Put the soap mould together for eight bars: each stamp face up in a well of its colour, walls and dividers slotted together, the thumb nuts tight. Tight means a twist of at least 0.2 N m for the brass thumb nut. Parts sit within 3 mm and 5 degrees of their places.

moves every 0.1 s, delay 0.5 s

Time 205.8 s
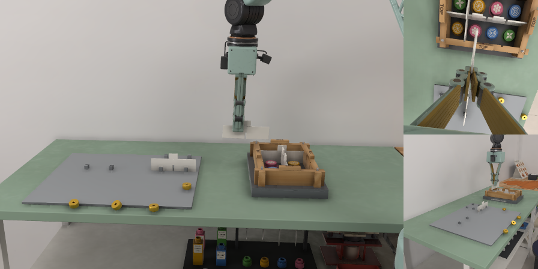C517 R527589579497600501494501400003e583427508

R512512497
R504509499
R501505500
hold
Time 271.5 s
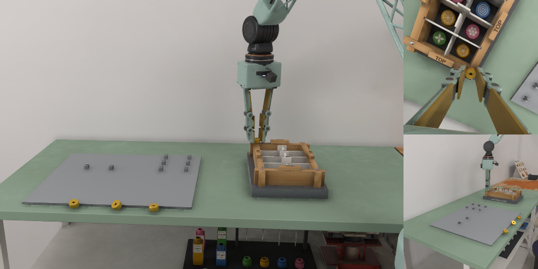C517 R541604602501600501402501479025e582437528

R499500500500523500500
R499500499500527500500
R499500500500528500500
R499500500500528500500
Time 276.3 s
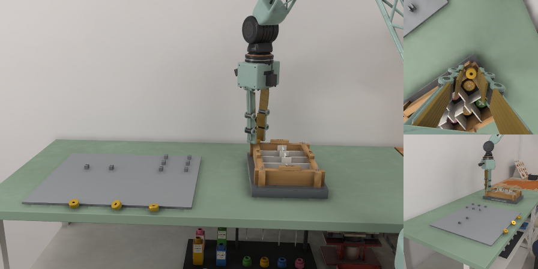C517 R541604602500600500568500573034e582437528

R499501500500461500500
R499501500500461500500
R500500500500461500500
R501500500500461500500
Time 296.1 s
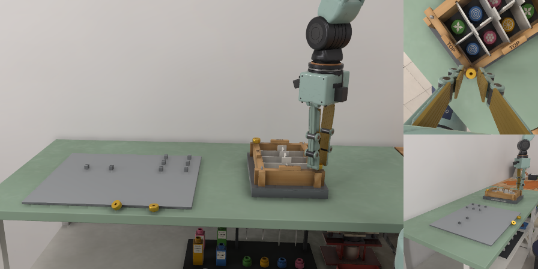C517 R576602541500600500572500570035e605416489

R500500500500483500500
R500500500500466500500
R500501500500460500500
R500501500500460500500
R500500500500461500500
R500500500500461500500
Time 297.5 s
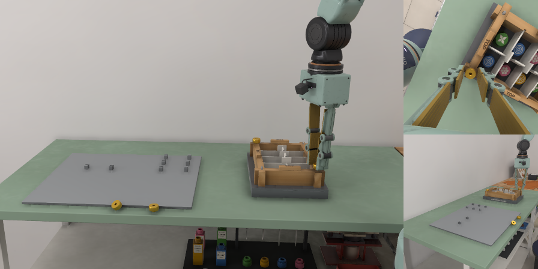C517 R576603541500600499463501593034e605416489

R500500500500459500500
R500500500500460500500
R500500500500460500500
R500500500500461500500
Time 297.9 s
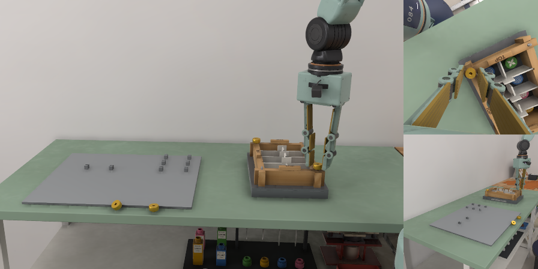C517 R576603541500600499415500553034e605416489

R500501500500461500500
R500501500500461500500
R500500500500461500500
R500500500500461500500
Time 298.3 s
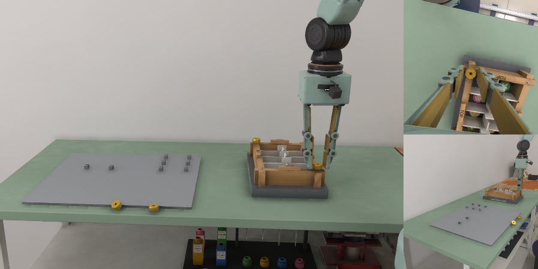C517 R576603541500600500400500493034e605416489

R500500500500461500500
R500500500500461500500
R500500500500461500500
R500501500500461500500
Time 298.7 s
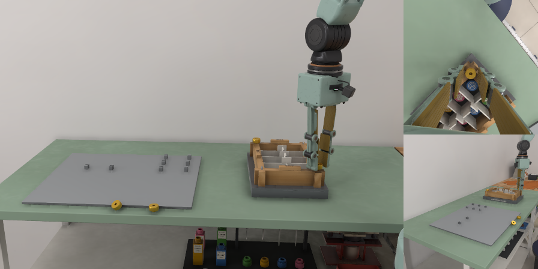C517 R576603541501600500422500437034e604416490

R500501500500461500500
R500500500500460500500
R500500500500460501500
R500500500500461501500
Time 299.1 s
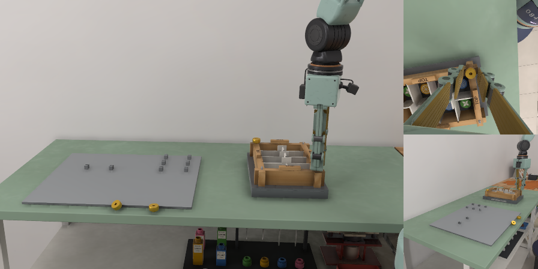C517 R576603541501600500472500404034e604416489

R501500500500461500500
R500500500500461500500
R500501501500461500500
R500501501500461500500
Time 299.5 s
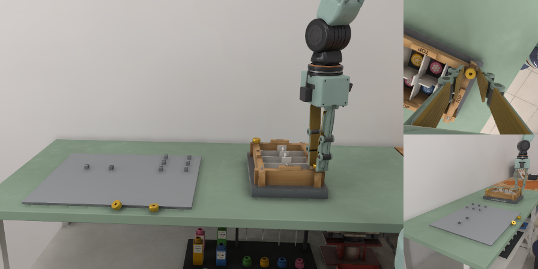C517 R576603541501600500532500405034e604416490

R500500500500461500500
R500500499500461500500
R500500500500461500500
R500500500500471500500
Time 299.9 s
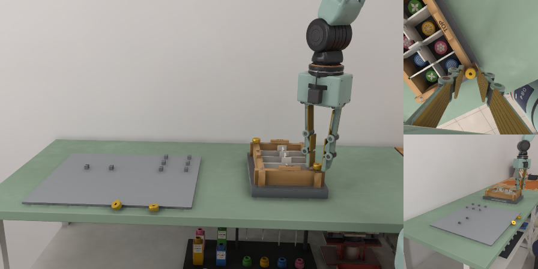C517 R576603541500600500580500440034e605416490

R500500500
R500500500500498500500
R500500500500500500466
R500500500
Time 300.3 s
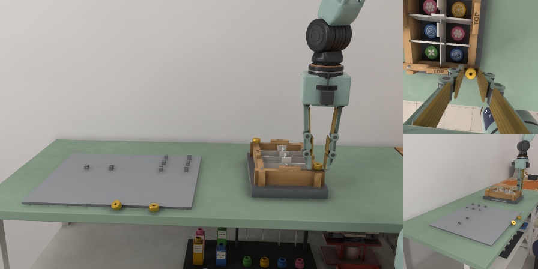C517 R576604541500600500600500496034e604416490

hold
hold
hold
hold
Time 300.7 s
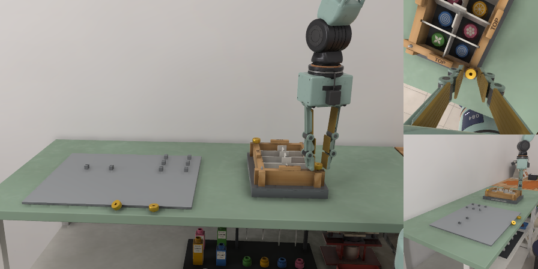C517 R576604541500600500597500523034e604416490

R500500500500517500500
R500500500500534500500
R500501500500540500500
R500501500500539500500
R500501500500539500500
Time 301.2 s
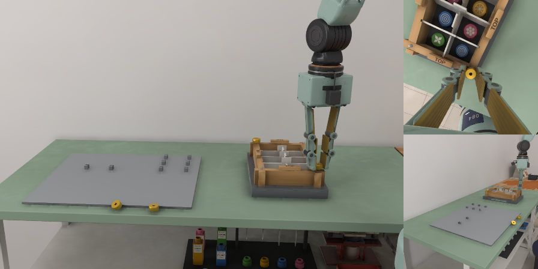C517 R576604541500600500597500523025e604416490

R501501500501540500500
R501501500500540500500
R501501500500539500500
R500501500500539500500
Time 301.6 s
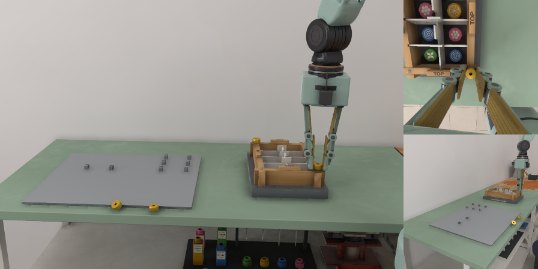C517 R576604541500600500597500474025e604416490

R501501500500539500500
R501501500500539500500
R501501500500539500500
R500501500500540499500
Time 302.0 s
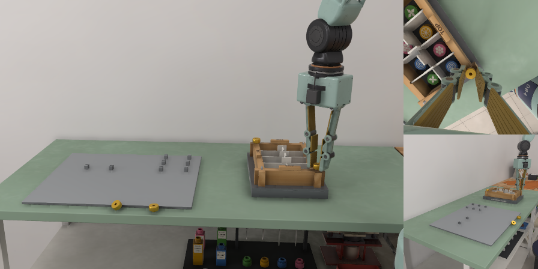C517 R576604541500600500564500424025e604416490

R501501500500540500500
R500501500500539500500
R501501500500539500500
R500501500500539500500
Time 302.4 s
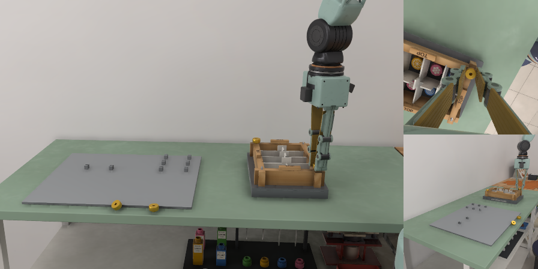C517 R576604541500600500510500400025e605416490

R501501500500539500500
R500501500500540500500
R500501500500540500500
R500501500500539500500
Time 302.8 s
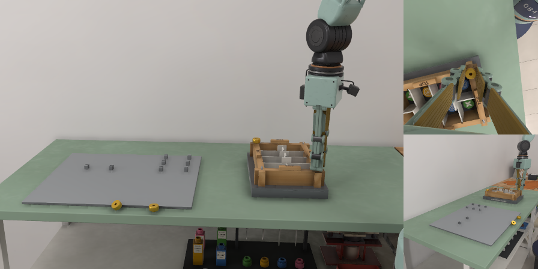C517 R576604541500600500451500413025e604416490

R501501500500539500500
R501501500500540500500
R501501500500541500500
R500501500499541500500
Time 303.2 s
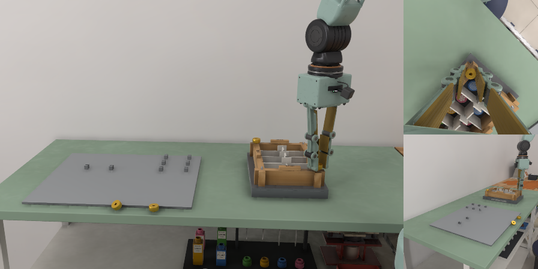C517 R576604541500600500410501457025e604416490

R500501500500541500500
R501501500500541500500
R501501500500541500500
R501501500500541500500
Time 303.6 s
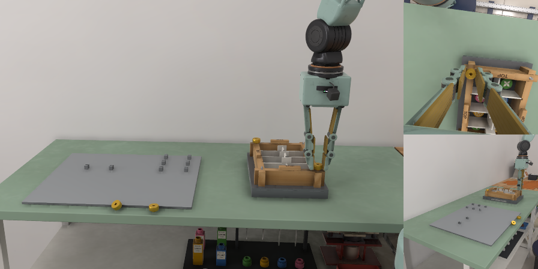C517 R576604541500600500401500516025e604416490

R500501500500541500500
R500501500500540500500
R500501500500540500500
R500501500500540500500
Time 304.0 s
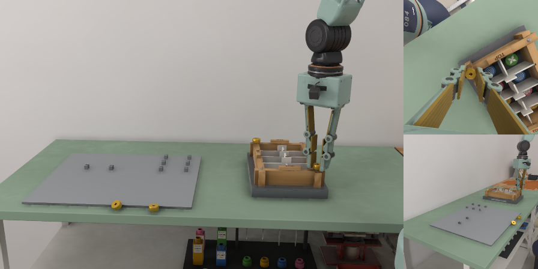C517 R576604541500600500430500572025e604416490

R500501500500539500500
R500501500500539500500
R500501500500539500500
R500501500500539500500
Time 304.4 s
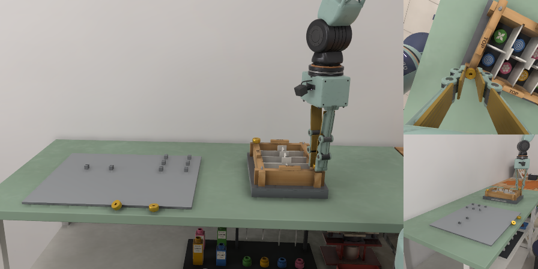C517 R577604541500600500485500599025e604416490

R500501500500531500510
R500501500500515500509
hold
hold
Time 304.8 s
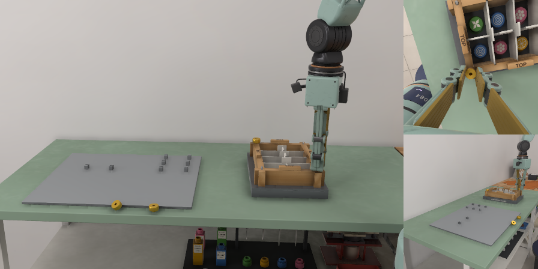C517 R576604541500600500544500590025e604416490

hold
hold
hold
hold
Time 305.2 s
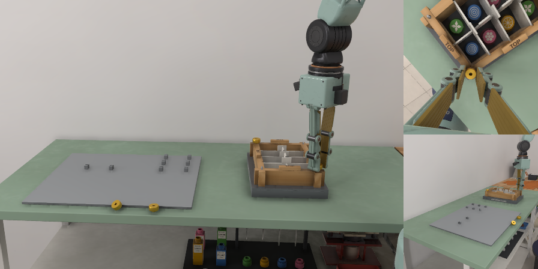C517 R577604541500600500573500568032e604416490

R500500500500483500500
R500500500500466500500
R500500500500460500500
R500499500500460500500
R500499500500460500500
R500500500500461500500
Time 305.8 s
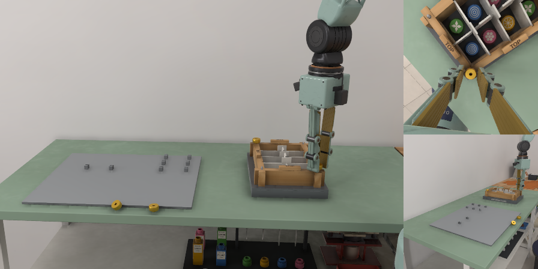C517 R577604541500600500571500571034e604417490

R500501500500461500500
R500500500500461500500
R500500500500461500500
R500500500500460500500
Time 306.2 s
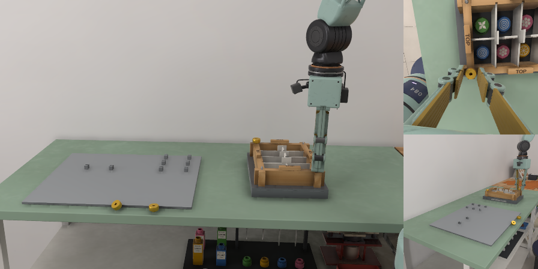C517 R577604541500600500517500598034e604416490

R500500500500460500500
R500499500500460500500
R500500500500459500500
R500500500500460500500
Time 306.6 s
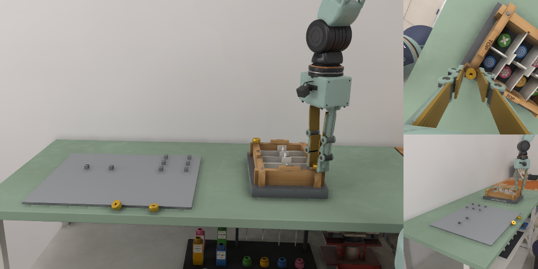C517 R577604541500600500458500591034e604416490

R500500500500460500500
R500500500500460499500
R500500501500461499500
R500500500500461500500
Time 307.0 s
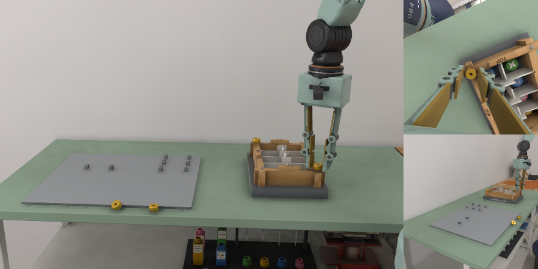C517 R577604541500600500413500550034e604416490

R501500500500461500500
R500500500500461500500
R500500500500460500500
R500500500500460500500
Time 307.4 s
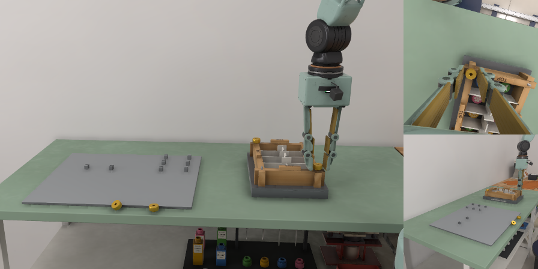C517 R576604541501600500400501490034e604416490

R500500500500461500500
R500500500500461500500
R500500500500461500500
R500500500500461500500
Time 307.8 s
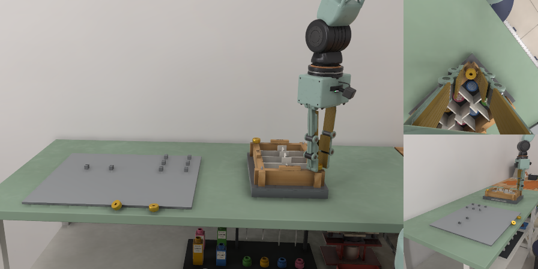C517 R577604541500600500424500435034e604416490

R500500500500460500500
R500499500500460500500
R500500500500461500500
R500500500500461500500
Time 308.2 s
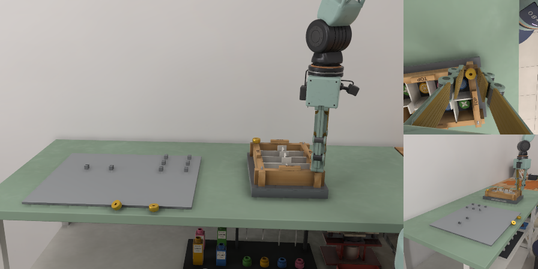C517 R577604541500600500475500403034e604416490

R500500500500461500500
R500500500500461500500
R500500500500461500500
R500500500500461500500
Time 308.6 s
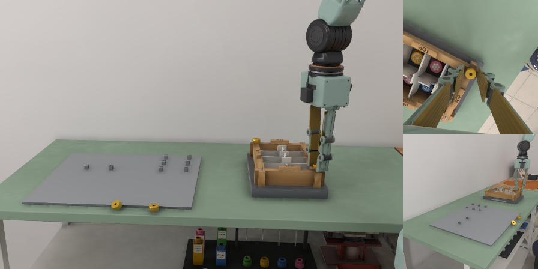C517 R577604541500600500535500406034e604416490

R500499500500461500500
R500500500500460500500
R500500500500460500500
R500500500500467500500
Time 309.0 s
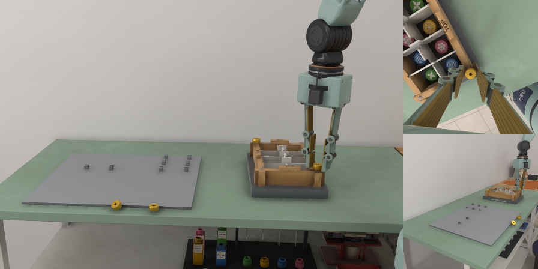C517 R577604541500600500582500443034e604416490

R500500500500483500500
hold
R500500500500500500500
R500500500500500500466
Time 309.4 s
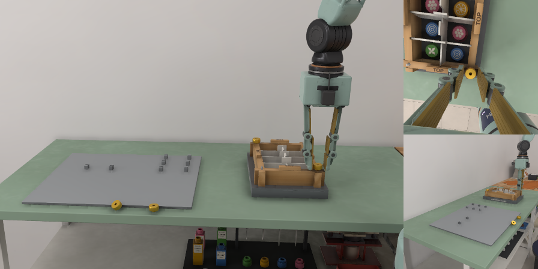C517 R577604541500600500600500501034e604416490

hold
hold
hold
hold
hold
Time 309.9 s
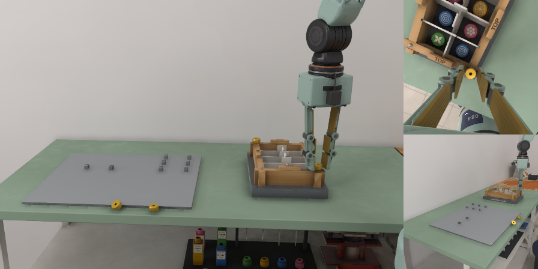C517 R577604541500600500597500524034e604416490

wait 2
R500500500500517500500
R500500500500534500500
R500500500500540500500
R500500500500540500500
R500500500500539500500
